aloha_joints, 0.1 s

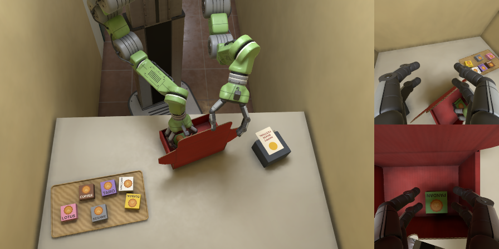R joints -17 -36 69 65 24 -97 137, 475 -101 69, 31 -1 -95, -1 -100 1, 65, tips 18 -40 146, 18 40 147, -18 39 147, -18 -39 147. L joints -15 7 47 90 55 -118 118, 612 -12 389, 63 -44 -64, -57 -82 0, 68, tips 18 42 147, 18 -42 147, -18 -42 147, -18 42 147. Torso joints 771. Base. Camera 934 -337 1288, -38 21 -90, 39 92 5
[-0.259, 0.128, 0.821, 1.570, 0.964, -2.058, 2.062, 0.54, 0.018, 0.042, 0.147, 0.018, -0.042, 0.147, -0.018, -0.042, 0.147, -0.018, 0.042, 0.147, -0.303, -0.622, 1.196, 1.139, 0.413, -1.695, 2.396, 0.51, 0.018, -0.040, 0.146, 0.018, 0.040, 0.147, -0.018, 0.039, 0.147, -0.018, -0.039, 0.147, 0.771, 0.000, 0.000, 0.000]

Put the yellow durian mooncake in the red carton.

[-0.259, 0.128, 0.821, 1.569, 0.964, -2.059, 2.062, 0.54, 0.018, 0.042, 0.147, 0.018, -0.042, 0.147, -0.018, -0.042, 0.147, -0.018, 0.042, 0.147, -0.311, -0.661, 1.309, 1.164, 0.420, -1.861, 2.486, 0.53, 0.018, -0.042, 0.146, 0.018, 0.042, 0.147, -0.018, 0.042, 0.146, -0.018, -0.042, 0.147, 0.771, 0.000, 0.000, 0.000]
